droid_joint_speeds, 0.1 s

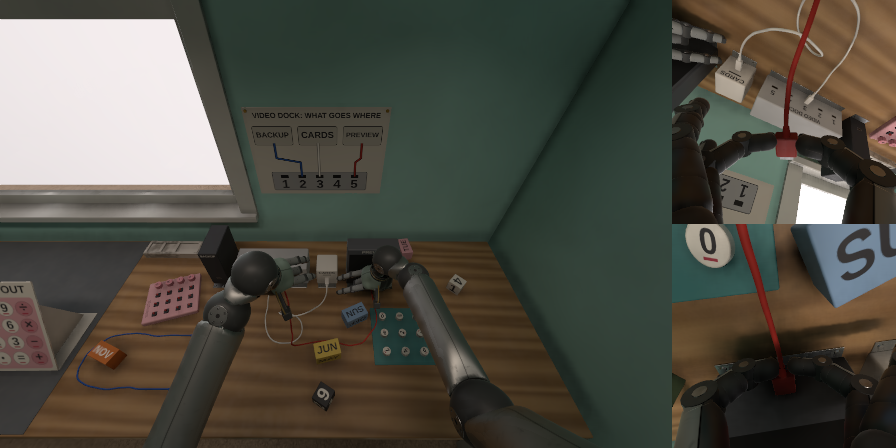R joints 22 2 -13 71 -33 -75 -44, 623 -112 784, 25 9 -96, 1 100 10, 6, tips 0 -13 129, 23 102 129, 0 11 130, -23 103 129. L joints 4 8 -17 124 -15 -96 -33, 527 141 975, 52 1 -85, -33 92 -19, 16, tips 0 20 129, 23 -78 145, 0 -14 131, -23 -77 146. Torso joints 823. Base. Head 0 44. Camera 133 0 1554, 72 0 -70, 0 -100 0

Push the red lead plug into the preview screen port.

[0.08, -0.01, -0.01, -0.10, 0.02, 0.02, -0.01, 0.96, 0.000, 0.000, 0.000, 0.000, 0.000, 0.000, 0.000, 0.000, 0.000, 0.000, 0.000, 0.000, 0.01, -0.01, 0.00, -0.02, 0.00, 0.00, -0.01, 0.99, 0.000, 0.000, 0.000, 0.000, 0.000, 0.000, 0.000, 0.000, 0.000, 0.000, 0.000, 0.000, 0.000, 0.000, 0.000, 0.00, 0.00, 0.00]
